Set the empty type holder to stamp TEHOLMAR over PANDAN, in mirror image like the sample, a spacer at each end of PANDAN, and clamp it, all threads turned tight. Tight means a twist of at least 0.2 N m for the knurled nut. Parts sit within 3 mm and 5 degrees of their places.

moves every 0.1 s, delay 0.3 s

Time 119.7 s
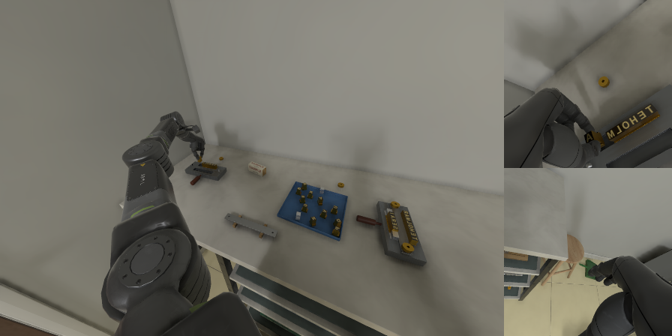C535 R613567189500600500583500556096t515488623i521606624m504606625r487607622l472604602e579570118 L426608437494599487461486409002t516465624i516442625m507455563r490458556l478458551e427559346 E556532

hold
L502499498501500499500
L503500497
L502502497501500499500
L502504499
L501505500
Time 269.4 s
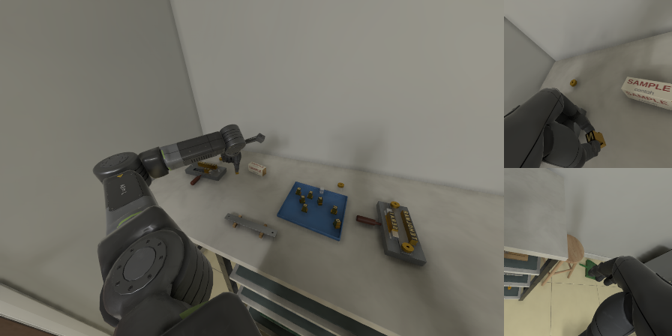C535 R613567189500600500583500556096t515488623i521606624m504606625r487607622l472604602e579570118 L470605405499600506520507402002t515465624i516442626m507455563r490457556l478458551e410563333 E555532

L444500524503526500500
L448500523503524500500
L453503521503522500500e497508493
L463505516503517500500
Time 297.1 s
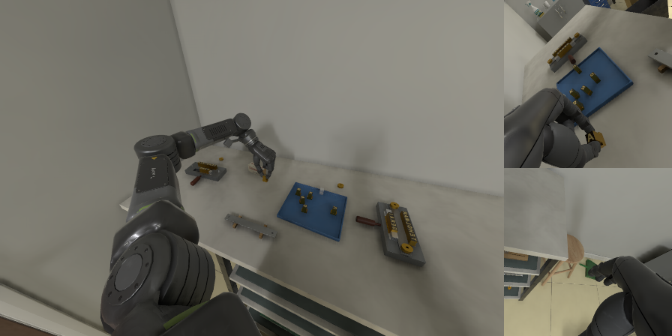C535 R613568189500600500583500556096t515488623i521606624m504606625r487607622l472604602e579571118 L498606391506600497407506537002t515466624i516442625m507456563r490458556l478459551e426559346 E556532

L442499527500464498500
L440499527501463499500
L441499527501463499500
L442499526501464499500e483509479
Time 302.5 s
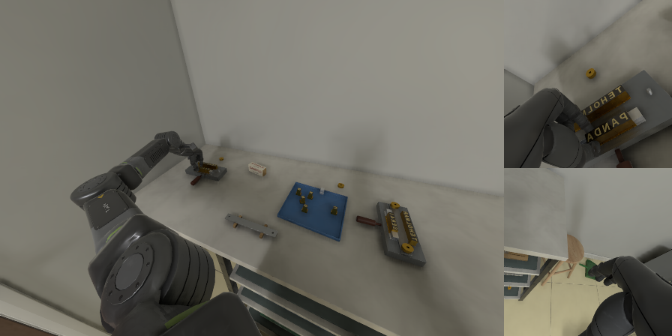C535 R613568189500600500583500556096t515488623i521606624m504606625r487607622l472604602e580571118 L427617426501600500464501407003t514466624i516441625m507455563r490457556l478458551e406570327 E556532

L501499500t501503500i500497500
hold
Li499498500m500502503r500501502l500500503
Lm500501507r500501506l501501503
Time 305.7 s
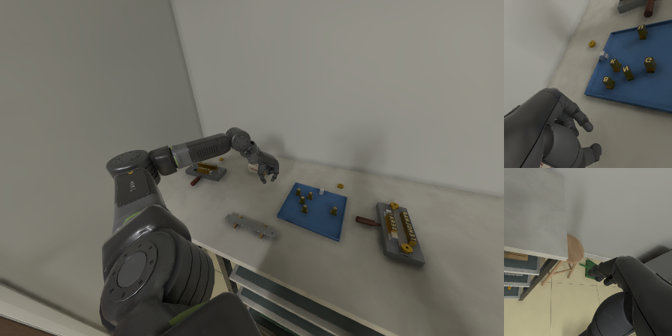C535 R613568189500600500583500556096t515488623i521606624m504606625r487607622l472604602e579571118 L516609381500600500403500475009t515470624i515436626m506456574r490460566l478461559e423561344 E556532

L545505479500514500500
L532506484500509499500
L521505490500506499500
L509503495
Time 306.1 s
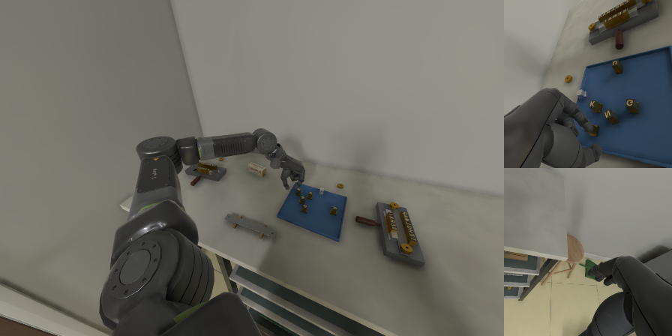C535 R613568189500600500583500556096t515488623i521606624m504606625r487607622l472604602e579571118 L535611372499600500400499497009t515470624i515436626m506456574r490460566l478461559e437557351 E556532

L503501499500501500500
L500500500
hold
hold
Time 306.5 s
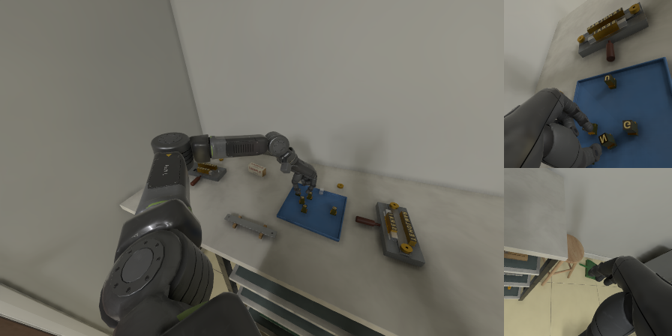C535 R613568189500600500583500556096t515488623i521606624m504606625r487607622l472604602e579571118 L541613369500600500400500502009t515470624i515436626m506456574r490460566l478461560e442556353 E556532

hold
hold
L499500500
L498500500
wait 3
L501504498500501500500
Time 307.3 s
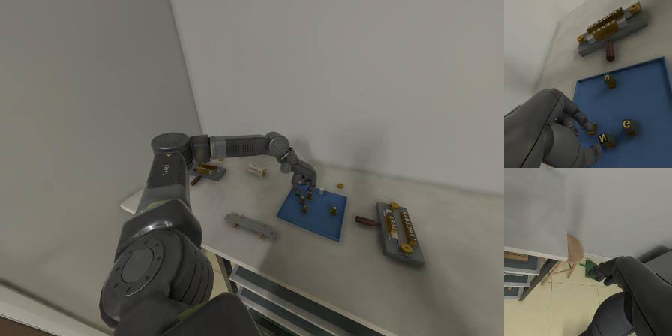C535 R613568189500600500583500556096t515488623i521606624m504606625r487607622l472604602e579571118 L541613369500600500400500502009t515470624i515436626m506456574r490460566l478461560e442556353 E556532

L501509496500502500500
L501513496
L500513497500501500500e501499501
L500511498
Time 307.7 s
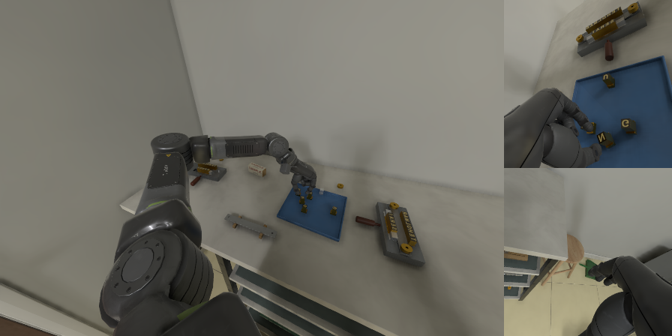C535 R613568189500600500583500556096t515488623i521606624m504606625r487607622l472604602e579571118 L541615368500600500400500504009t515470624i515436626m506456574r490460566l478461560e442557353 E556532

L500507499
L500503500
hold
L500500500
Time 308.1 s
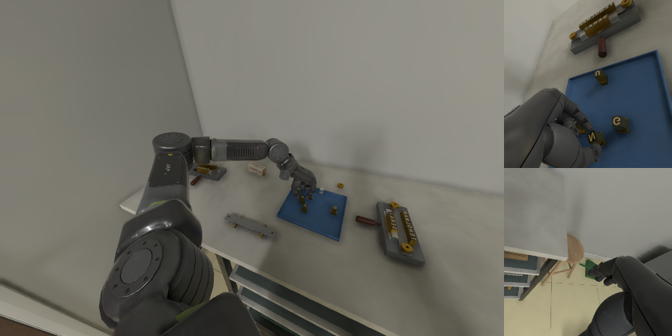C535 R613568189500600500583500556096t515488623i521606624m504606625r487607622l472604602e579571118 L541618367500600500400500504009t515470624i515436626m506456574r490460566l478461560e442556353 E556532

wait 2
Lt500496500i501506500
hold
Lt500496500i501506500
Lt500496500i500503500
Lt500497499i500505498
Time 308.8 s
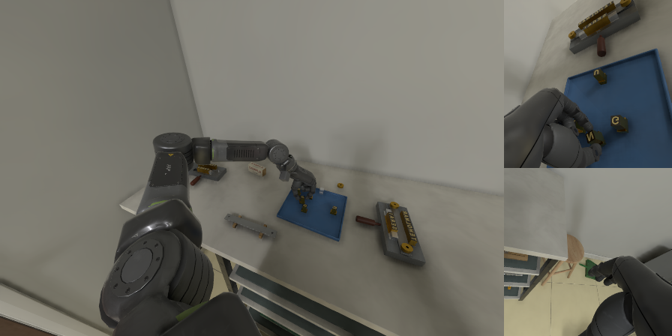C535 R613568189500600500583500556096t515488623i521606624m504606625r487607622l472604602e579571118 L541619367500600500400500504006t515468624i515439626m506456574r490460566l478461560e443556353 E556532

Lt501492497i502510496m500500497r500500498l500500498
Lt502487495i503515494r500500497l501500497
Lt501486495m500500497
L500497500m500500497r500500497l501499497
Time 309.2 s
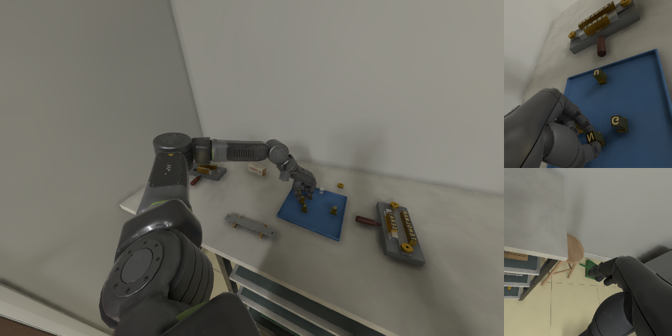C535 R613568189500600500583500556096t515488623i521606624m504606625r487607622l472604602e579571118 L541619367500600500400500504003t515467624i516441626m506456574r490460566l478461559e443556353 E556532

L500492500m500500497r500500497
L500483500t502487496m500500497l500500498
L500475500m500500497r500500497l500500498
L496471502500499500500
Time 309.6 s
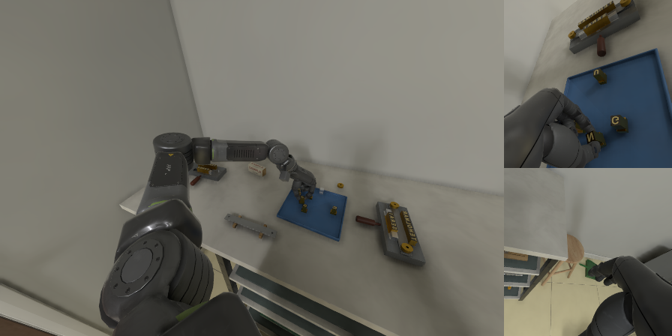C535 R613568189500600500583500556096t515488623i521606624m504606625r487607622l472604602e579571118 L540619367500600500400500504002t515466624i517442625m507456570r491460562l479460556e442556353 E556532

L488473506500496499500m500500497r499499497l500499498
L475480513500493499500
L461489519500489499500m500500497l500499498
L450496525500486499500
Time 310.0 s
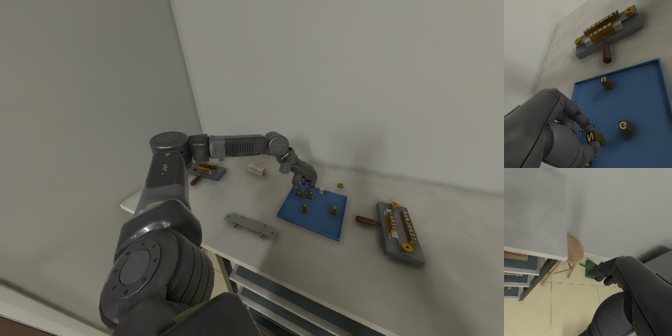C535 R613568189500600500583500556096t515488623i521606624m504606625r487607622l472604602e579571118 L539609368500600500400500504002t515466624i517442625m507456567r491460559l479460553e439555352 E556532

L444499527500484498500m500499498r500499499l500499499
L441500529500483498500
L441500529500482498500e464518471
L440500530500482499500i501513496r500498499e468519472
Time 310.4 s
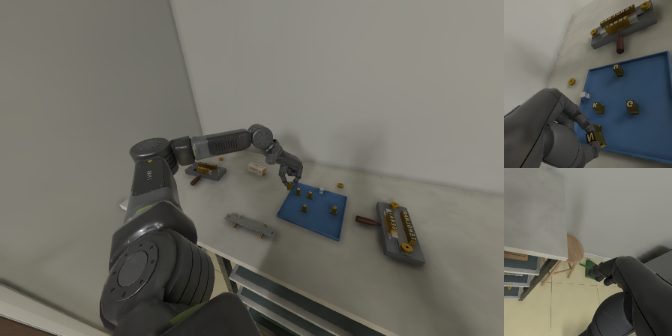C535 R613568189500600500583500556096t515488623i521606624m504606625r487607622l472604602e579571118 L524605376502600501401502488002t515466624i517442625m507456564r490459557l478459551e425560345 E556532

L441500529501483499500
L441499529501483499500
L441500529501483499500
L442499530501482499500
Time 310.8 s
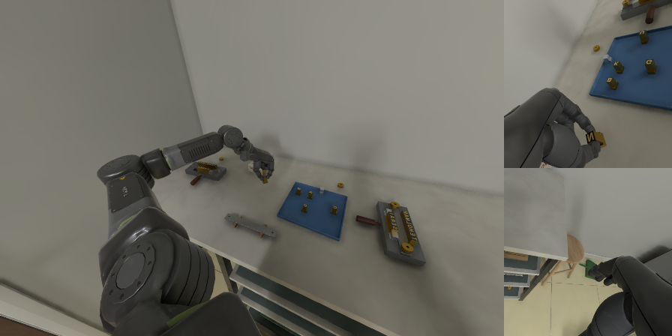C535 R613568189500600500583500556096t515488623i521606624m504606625r487607622l472604602e579570118 L500606387505600501407505464003t515466624i516442625m507455563r490457556l478458551e411567334 E556532

L441499530501482499500e486511480
L442499529501483499500
L442499529502483499500
L442499529502483499500
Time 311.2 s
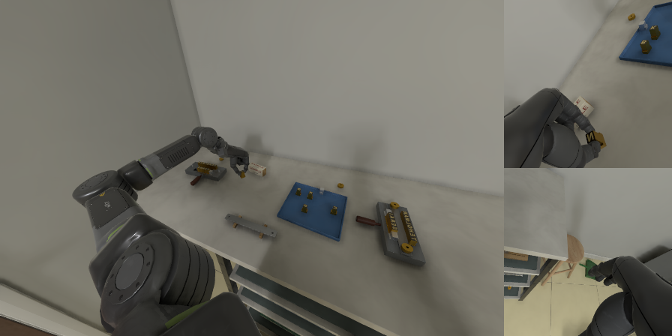C535 R613568189500600500583500556096t515488623i521606624m504606625r487607622l472604602e580571118 L477606399506600504418508443003t515466624i516442626m507455563r490457556l478458551e404570325 E556532

L442500529502483499500
L442499529502483499500e498503496
L442500529502482500500e501504501
L446501527502483500500
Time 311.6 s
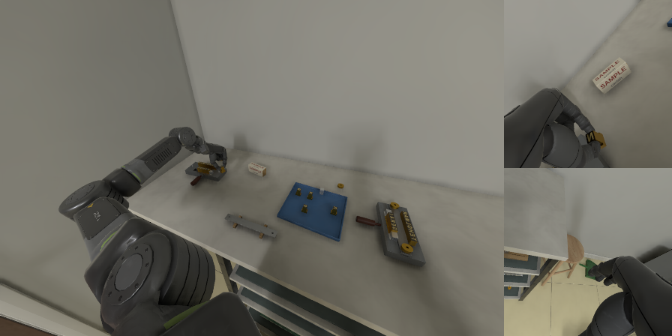C535 R613568189500600500583500556096t515488623i521606624m504606625r487607622l472604602e580571118 L451606413508599508436511424003t515466624i516442626m507455563r490457556l478458551e402572321 E556532

L452503524502485500500
L464504518501489500500
L478504512501493500500
L490502506501496501500
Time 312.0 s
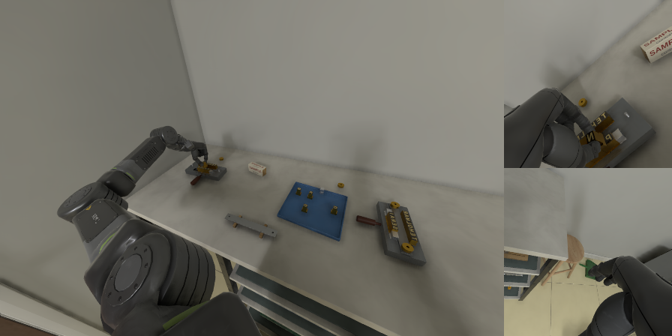C535 R613567189500600500583500556096t515488623i521606624m504606625r487607622l472604602e580570118 L431606422507599511453513413003t515466624i516442626m507455563r490457556l478458551e402572322 E556532

hold
hold
L502498500
hold
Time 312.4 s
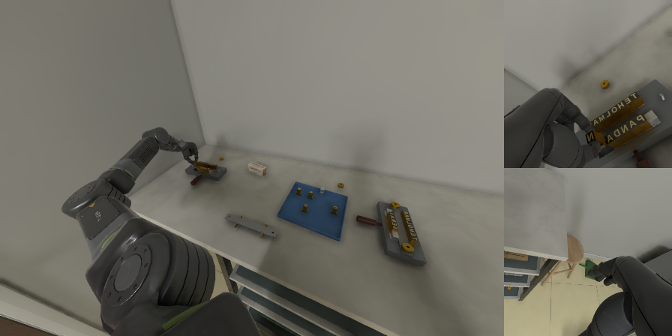C535 R613567189500600500583500556096t515488623i521606624m504606625r487607622l472604602e580570118 L422608427506599513461514409003t515466624i516442626m507455563r490457556l478458551e403572323 E556532

hold
L502501500502499498500
L502504499504498497500
L501505499504498496500
L502505499
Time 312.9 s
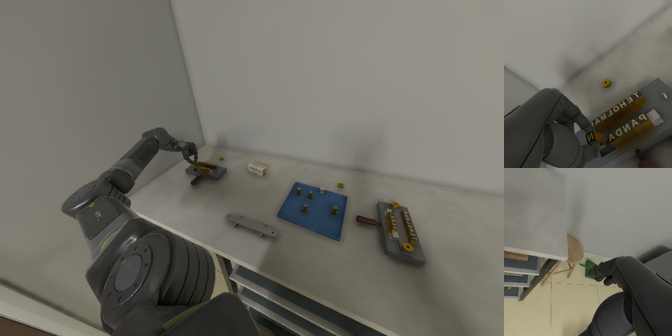C535 R613567189500600500583500556096t515488623i521606624m504606625r487607622l472604602e580570118 L422608427505599513461514409003t515466624i516442626m507455563r490457556l478458551e403572323 E556532

L502505499501500499500
L502505499
L502505500
L502505500
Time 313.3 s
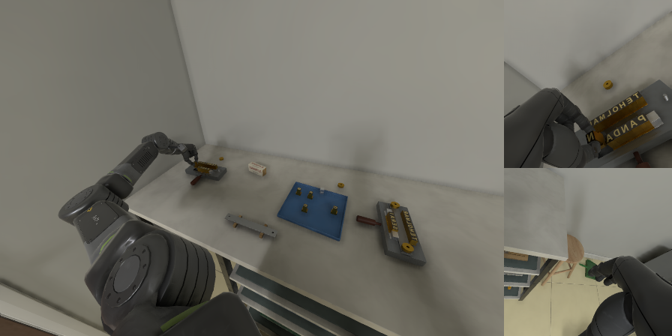C535 R613567189500600500583500556096t515488623i521606624m504606625r487607622l472604602e580570118 L422610427509598517464519409003t515466624i516442626m507455563r490457556l478458551e402574321 E556532

L501505500
L501504499
L501502498
L501500497
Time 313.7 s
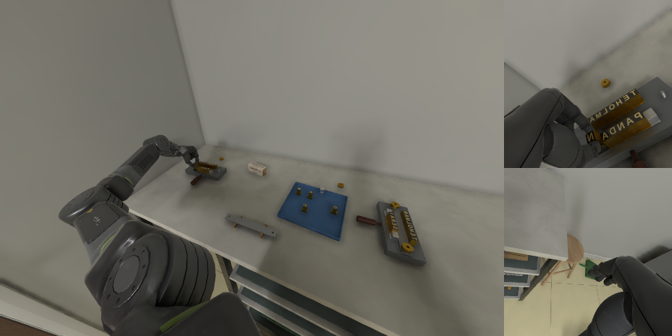C535 R613567189500600500583500556096t515488623i521606624m504606625r487607622l472604602e580570118 L423613427509598517464520409003t515466624i516442626m507455563r490457556l478458551e402575320 E556532

L500501499498499501500
L502501501495499502500
L504503503493500503500
L504503503492500504500
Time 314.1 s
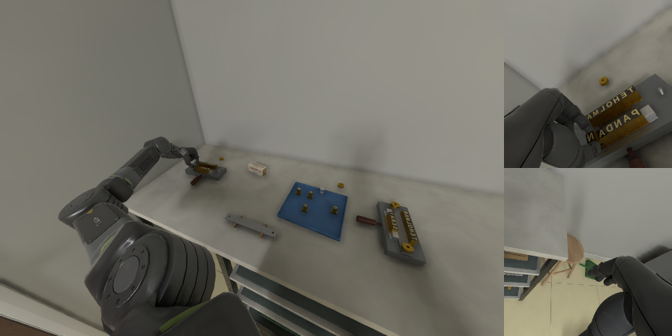C535 R613567189500600500583500556096t515488623i521606624m504606625r487607622l472604602e580570118 L422614426509598517464520409003t515466624i516442626m507455563r490457556l478458551e401575320 E556532

L504503502493500503500
L504502501495500502500
hold
L503500500499500501500
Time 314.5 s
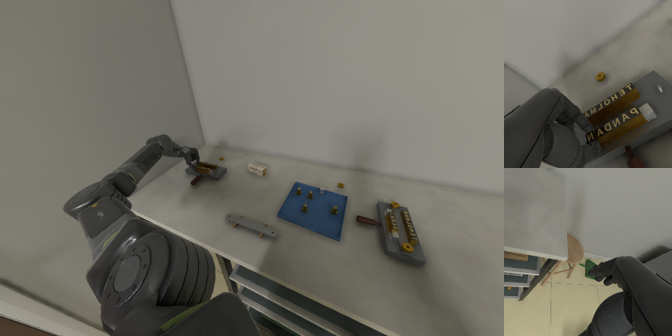C535 R613567189500600500583500556096t515488623i521606624m504606625r487607622l472604602e580570118 L423616427505600508464509407002t515466624i516442626m507455563r490457556l478458551e404572325 E556532

L502499500t503487496
hold
hold
L503499500t502493498i501508497
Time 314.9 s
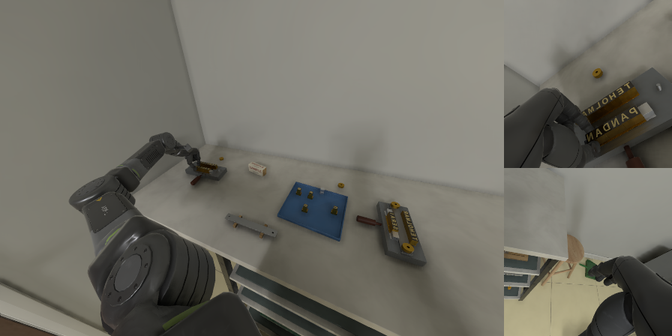C535 R613567189500600500583500556096t515488623i521606624m504606625r487607622l472604602e580570118 L423617427504600505464506407002t515466624i516442626m507455563r490457556l478458551e405571326 E556532

Lt500499500i500501500
Lt500501500i500499500
L502498499t500501500i500498500
L502495500t501502500i500498500
L501490500t501502500i500497500
L503483499t500503500
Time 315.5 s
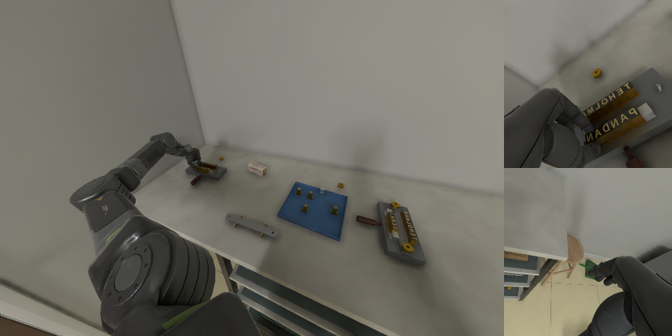C535 R613567189500600500583500556096t515488623i521606624m504606625r487607622l472604602e580570118 L424616427504600505464506407006t514468624i516440626m507455563r490457556l478458551e405571326 E556532

L506480498
L517484494t500501500i499497500m500501505r500502504l501502503
L530490490500501500500t500499500m500501504l500501503
L544496485m500501508r500502507l501502505e496501495
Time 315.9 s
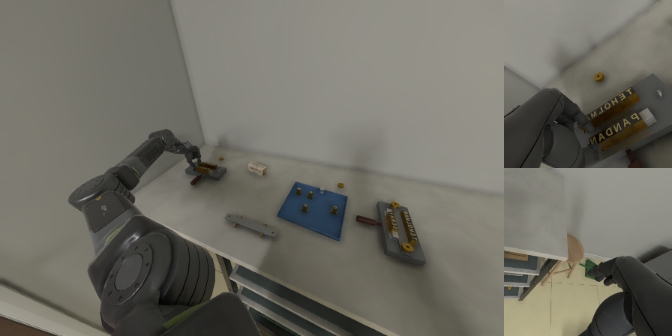C535 R613567189500600500583500556096t515488623i521606624m504606625r487607622l472604602e580570118 L424611427504600505464506407010t515471624i516438626m507455563r490457556l478458551e405570326 E556532

L554498482499501501500i500500499m500500505r500500504l500501503e498501497
L561499480r500500502
L563499480m499500502r500500502l500500502
L562499480499501500500m499500502
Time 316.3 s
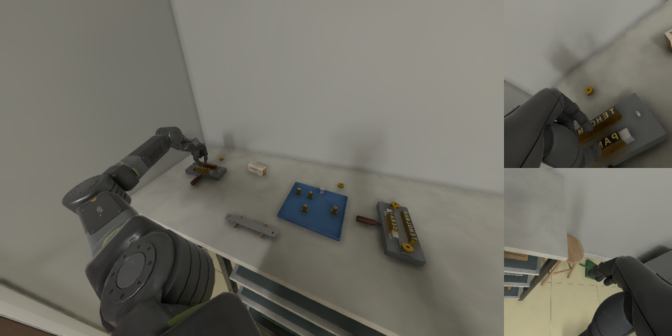C535 R613568189500600500583500556096t515488623i521606624m504606625r487607622l472604602e580570118 L439609422503600505463506407009t515470624i515435626m507457570r490459562l479460556e403570324 E556532

L562499480m500500502r500500502
L562499480m500500502r500500502l500500502e513495515
L562499480499500501500t500501500m500500502e516495519
L562499480r500501501e520493522
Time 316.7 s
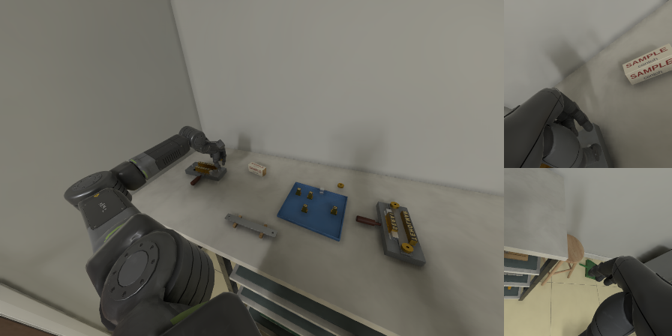C535 R613568189500600500583500556096t515488623i521606624m504606625r487607622l472604602e580570118 L463609413503600504462505408009t515470624i515435625m506457572r490459564l478460558e405567327 E556532

L562500480499501500500
L562499480499501500500l501501500
L561499480
L563499479
